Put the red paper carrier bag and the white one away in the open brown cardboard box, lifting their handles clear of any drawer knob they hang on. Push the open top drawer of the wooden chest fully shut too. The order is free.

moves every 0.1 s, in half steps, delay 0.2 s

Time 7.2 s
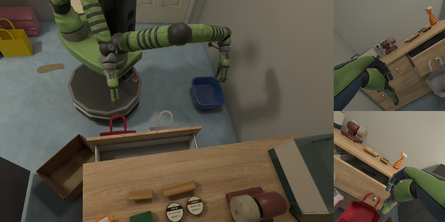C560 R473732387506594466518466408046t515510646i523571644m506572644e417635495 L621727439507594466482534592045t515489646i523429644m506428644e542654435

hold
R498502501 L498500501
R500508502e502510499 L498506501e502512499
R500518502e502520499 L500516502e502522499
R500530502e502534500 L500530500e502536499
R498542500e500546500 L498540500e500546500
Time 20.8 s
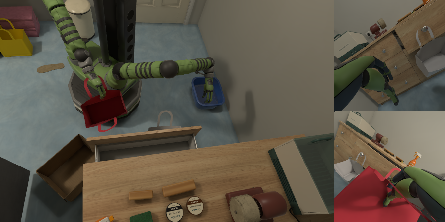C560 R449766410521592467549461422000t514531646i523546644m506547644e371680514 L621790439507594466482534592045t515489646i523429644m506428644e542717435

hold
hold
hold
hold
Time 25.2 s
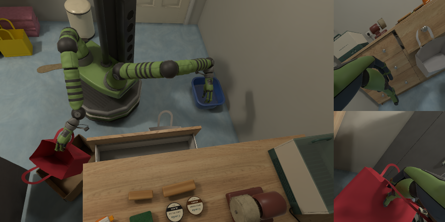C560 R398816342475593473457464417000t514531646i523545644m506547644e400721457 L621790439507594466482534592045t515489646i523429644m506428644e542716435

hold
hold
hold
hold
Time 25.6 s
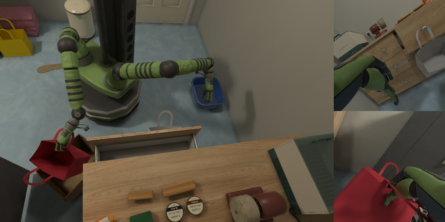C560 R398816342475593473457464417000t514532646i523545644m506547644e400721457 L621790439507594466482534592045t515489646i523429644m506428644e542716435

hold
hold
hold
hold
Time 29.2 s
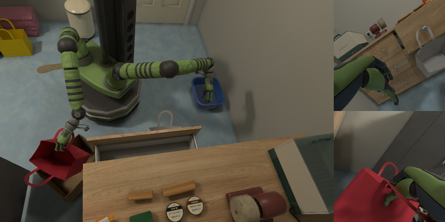C560 R398816341475593473456464418000t514532646i523545644m506547644e401722456 L621790439507594466482534592045t515489646i523429644m506428644e542716435

R511628497
R508636502e536594472
R513638514
R522634528
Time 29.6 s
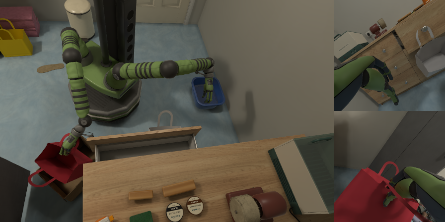C560 R402832339472593476448464422000t514532646i523545644m506547644e405736450 L621790439507594466482534592045t515489646i523429644m506428644e542716435

R528630542
R536626553
R537628551
R530628543e542592498
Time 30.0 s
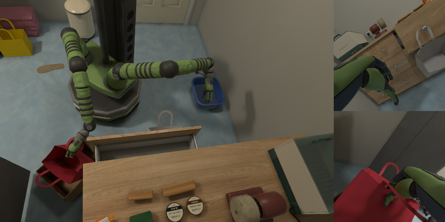C560 R404854342472593476448464423000t514532646i523545644m506547644e411750447 L621790439507594466482534592045t515489646i523429644m506428644e542716435

R524628535e537600499
R521620530
R523604533
R526584536
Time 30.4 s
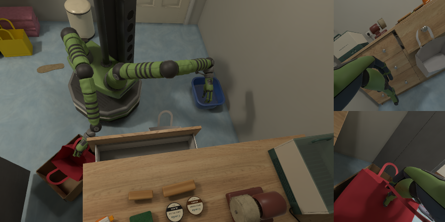C560 R410874349472593476448464423000t514532646i523545644m506547644e418763447 L621790439507594466482534592045t515489646i523429644m506428644e542716435

R526564536
R523546533
R515528522
R509514513
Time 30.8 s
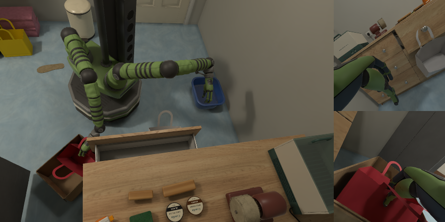C560 R414890355472593476448464423000t514532646i523545644m506547644e422774448 L621790439507594466482534592045t515489646i523429644m506428644e542716435

hold
hold
hold
hold
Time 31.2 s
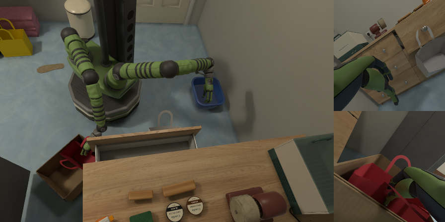C560 R416893357472593476448464423000t514532646i523545644m506547644e424777449 L621790439507594466482534592045t515489646i523429644m506428644e542716435

Rt501502500i500501500m500501500
Rt500494500i500509500m500509500
Rt500487500i500517500m500516500
Rt500486500i500516500m500515500
Rt500490500
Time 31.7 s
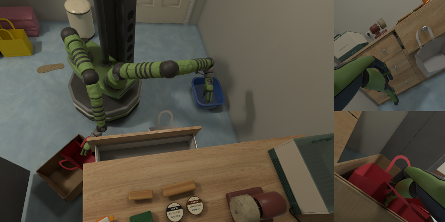C560 R416893357472593476448464423003t515531646i523548644m506549643e424777449 L621790439507594466482534592045t515489646i523429644m506428644e542716435

Rt500495500
hold
hold
hold
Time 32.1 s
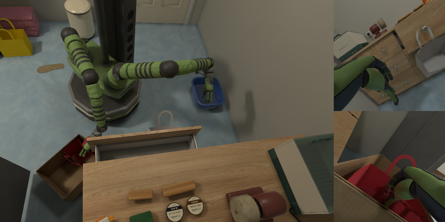C560 R416893357472593476448464423030t515519647i523564644m506564643e424777449 L621790439507594466482534592045t515489646i523429644m506428644e542716435

hold
hold
hold
R498482500
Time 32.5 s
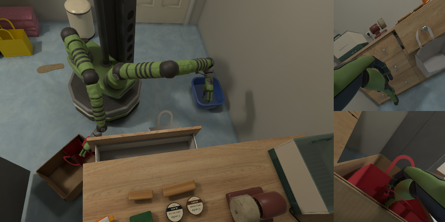C560 R416893357472593476448464423032t515517647i523564644m506564644e424777449 L621790439507594466482534592045t515489646i523429644m506428644e542716435

R499460498
R496432493
R492412490e495426503
R484396481e487418501
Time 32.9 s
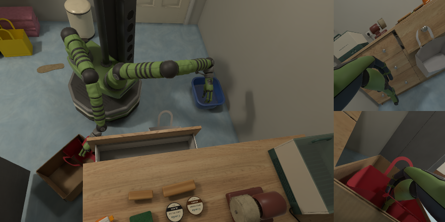C560 R416890357472593476448464423032t515517647i523564644m506564644e424775449 L621790439507594466482534592045t515489646i523429644m506428644e542716435

R478390474e481418501
R470388465e473422499
R467390459
R467392459
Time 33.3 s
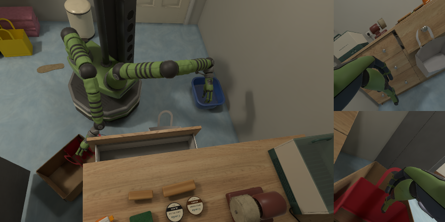C560 R413874354472593475448464423032t515517647i523564644m506564644e422762449 L621790439507594466482534592045t515489646i523429644m506428644e542716435

R470394463
R474400471
R479412476
R487436484
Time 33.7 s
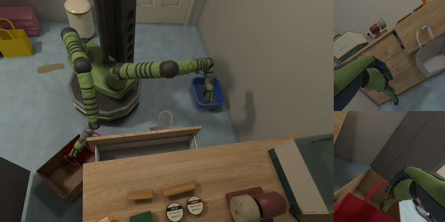C560 R408857347472593476448464423032t515517647i523564644m506564644e416751449 L621790439507594466482534592045t515489646i523429644m506428644e542716435

hold
hold
hold
R498498501500502500500
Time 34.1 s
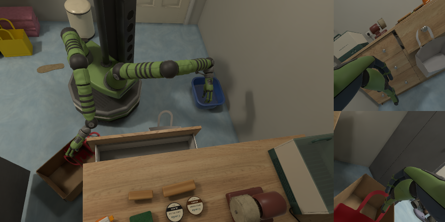C560 R407848345472593476448464423032t515517647i523564644m506564644e412744449 L621790439507594466482534592045t515489646i523429644m506428644e542716435

hold
hold
R477494517500492500500 L478500490
R454490536500484502500e504450524 L455502476
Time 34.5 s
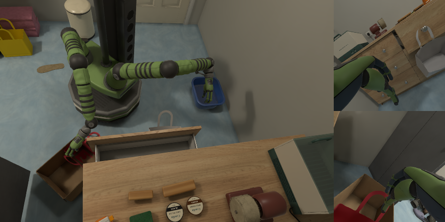C560 R406848345472593476447464423032t515517647i523564644m506564644e412744449 L621790439507594466482534592045t515489646i523429644m506428644e542716435

R426482557500476502500e505426536 L425502460
R409480574500472500500e503418544 L405504451
R397480581500470500500e488420540 L396504447
R396482585502470499500e446418525 L392506446
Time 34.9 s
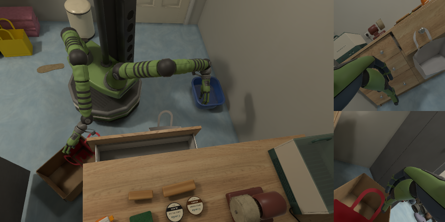C560 R399846350473592473455463419032t515517647i523564644m506564644e412737452 L614790435507594466482535592045t515489646i523429644m506428644e537712433

R396484585502470499500e396418511 L391506443
R395482587502468499500e358418505 L385506442
R395480587500466498500e339426509 L381506439
R393478588500464498500e331434517 L379506438
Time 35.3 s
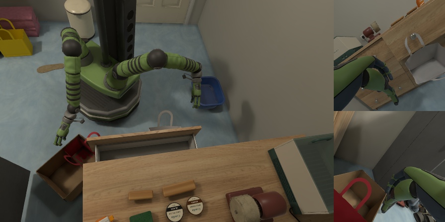C560 R382843363478593469469463412032t515517647i523564644m506564644e405724457 L597791426507594466482535592045t515489646i523429644m506428644e523699435

R395478587500464498500e330444527 L378508438
R395478587500464500500 L378508438
R404480579500468500500 L379506438
R417482568500472500500 L383504439
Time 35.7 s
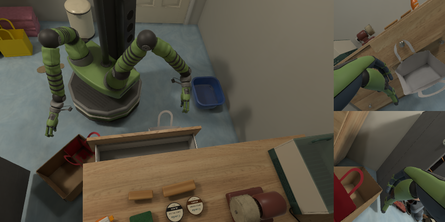C560 R366840376484593466486464408032t515517647i523564644m506564644e380713459 L578793416507594466482535592045t515489646i523429644m506428644e507686452

R443488547500480498500 L394504446
R466492528 L409504454
L434502469
R495498505
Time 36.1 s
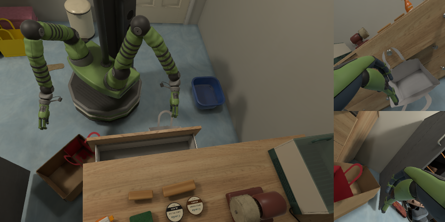C560 R354838386489593464499464407032t515517647i523564644m506564644e358708465 L560794406507594466482534592045t515489646i523429644m506428644e497681472

hold
hold
hold
hold
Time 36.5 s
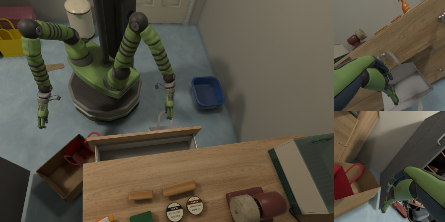C560 R352837387490593464500464407032t515517647i523564644m506564644e355707466 L554795403507594466482534592045t515489646i523429644m506428644e494681477

hold
hold
L501498502
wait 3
L500524498498500500500e518502463
L501552494496500499500e540506425
L502580490494500499500e563518384
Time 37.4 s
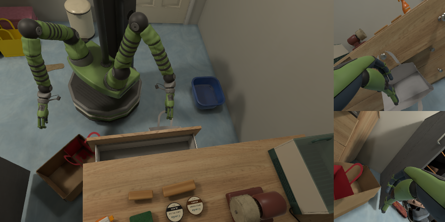C560 R353837387490593464500464407032t515517647i523564644m506564644e355707466 L554795403507594466482534592045t515489646i523429644m506428644e494681477

L503594488492500498500
L504602491492500498500
L503610495e578572307
L503614495
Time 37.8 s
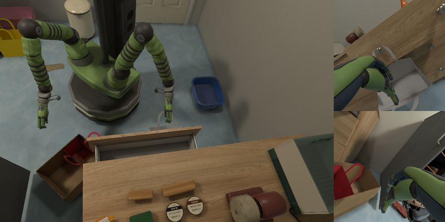C560 R353837387490593464500464407032t515517647i523564644m506564644e355707466 L554807401507593463482537591045t515489646i523429644m506428644e502683462

L503614488
L505606479
L505590470
L506574467
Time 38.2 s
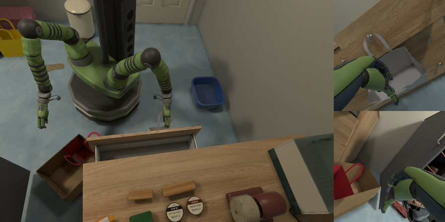C560 R353838387490593464500464407032t515517647i523564644m506564644e355707466 L555825399507592462483539591045t515489646i523429644m506428644e514696432

L506556468
L504540474
L502524484
hold
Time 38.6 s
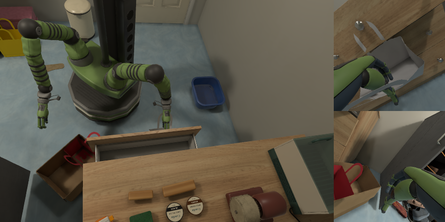C560 R353838387490593464500464407032t515517647i523564644m506564644e355707466 L556837394507592462483539591045t515489646i523429644m506428644e522709417

hold
hold
hold
Lt500496500i500503500m500504500
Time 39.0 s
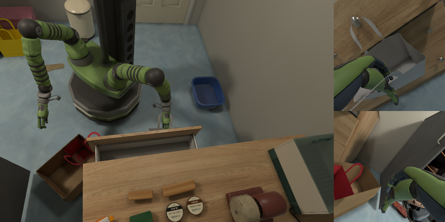C560 R353838387490593464500464407032t515517647i523564644m506564644e355707466 L556839392507592462483539590045t515489646i523429644m506428644e523712414

Lt500495500i500504500m500505500
Lt500495500i500504500m500505500
Lt499495500i500504500m500505500
Lt499495500i500504500m500505500
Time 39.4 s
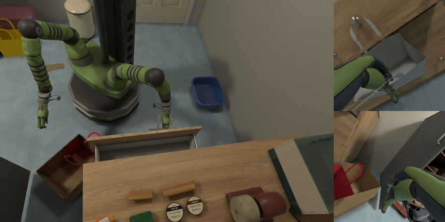C560 R352838387490593464500464407032t515517647i523564644m506564644e355707466 L556839392507592462483539590037t515484646i523432644m506433643e523712414

Lt500495500i500504500m500505500
Lt500495500i500504500m500505500
Lt500495500i500504500m500505500
Lt500495500i500504500m500505500
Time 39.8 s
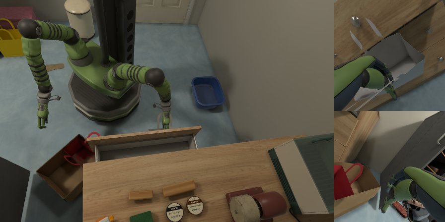C560 R353838387490593464500464407032t515517647i523564644m506564644e355707466 L556839392507592462483539590025t515478647i523437644m506439644e523712414

Lt500495500i500504500m500505500
Lt500496499i500504500m500505500
Lt500496499i500505500m500505500
Lt500495499i500505500m500505500
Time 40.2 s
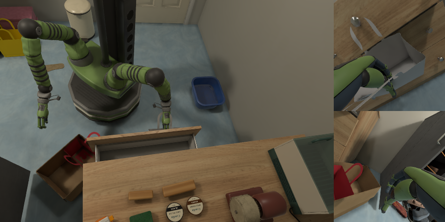C560 R352838387490593464500464407032t515517647i523564644m506564644e355707466 L556839392507592462483539590013t515472647i523443644m506445644e523712414

Lt500495499i500505500m500505500
Lt500495499i500505500m500505500
Lt500495499i500505500m500506499
Lt499500500i500506500m500503499
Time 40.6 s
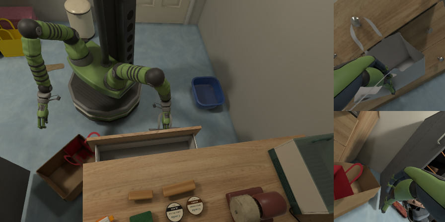C560 R352838387490593464500464407032t515517647i523564644m506564644e355707466 L556839392507592462483539590002t515466646i523448644m506450645e523712414

Li500507499
Li499508499
Lt500499500
Lt501496500i499503498m500504498
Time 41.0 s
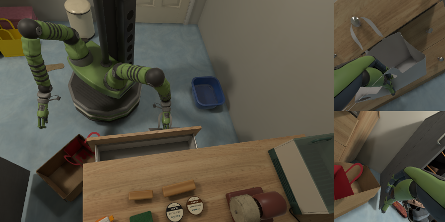C560 R352838387490593464500464407032t515517647i523564644m506564644e355707466 L556839392507592462483539590001t514468646i524453645m506451645e523712414

hold
hold
hold
L499474510
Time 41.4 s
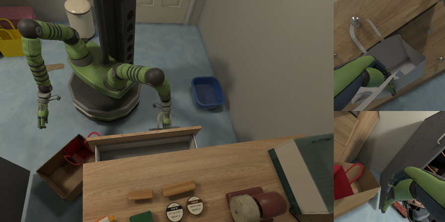C560 R352838387490593464500464407032t515517647i523564644m506564644e355707466 L556839392507592462483539590002t515469646i524454644m507452645e523712414

L497448518
L495416530
L493398535
L492384541
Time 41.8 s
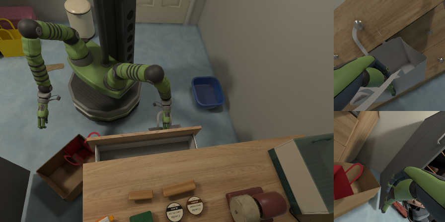C560 R353838387490593464500464407032t515517647i523564644m506564644e355707466 L556835394507592462483539590001t515469646i524454644m507452644e521709417

L491378543
L490376547
L490376549
L492376549
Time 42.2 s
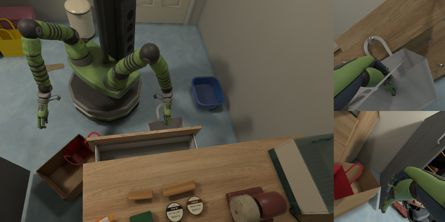C560 R352838387490593464500464407032t515517647i523564644m506564644e355707466 L555817400507592462483539590001t515469646i524454644m507452644e512693437

L491378551
L490378555e390476664
L491380560e385486634
L489386569e383494604
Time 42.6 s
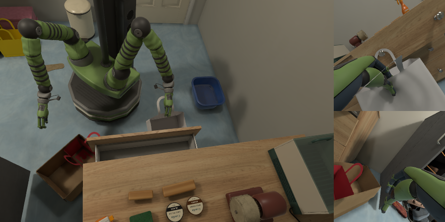C560 R353838387490593464500464407032t515517647i523564644m506564644e355707466 L553798407507592462483539590001t515469646i524453644m507452644e498681469

L485394577e383500578
L483402584
L482408586
L484422580
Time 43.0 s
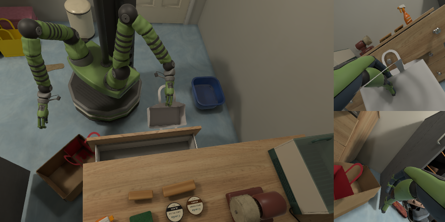C560 R353838387490593464500464407032t515517647i523564644m506564644e355707466 L551780418508592462483539590001t515469646i524453644m507452645e480680488

L484438570
L490460549
hold
hold
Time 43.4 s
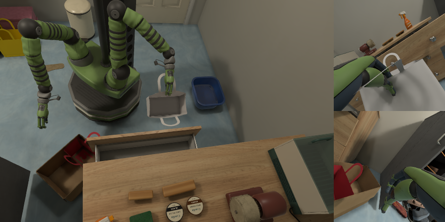C560 R352837387490593464500464407032t515517647i523564644m506564644e355707466 L549768430508592462483539590001t515469646i524453644m507452645e465681494

hold
hold
hold
hold
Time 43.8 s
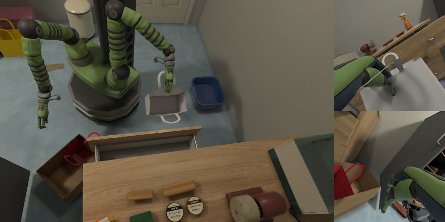C560 R352837387490593464500464407032t515517647i523564644m506564644e355707466 L548766432507592462483539590001t515468646i524453644m507452644e462681494

hold
hold
hold
hold
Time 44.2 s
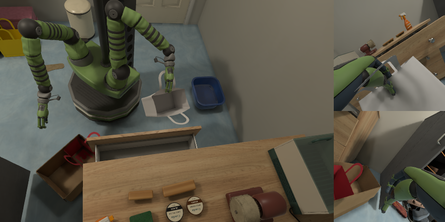C560 R352837387490593464500464407032t515517647i523564644m506564644e355707466 L548766432507592462483539590000t515468646i524453644m507454644e462681494

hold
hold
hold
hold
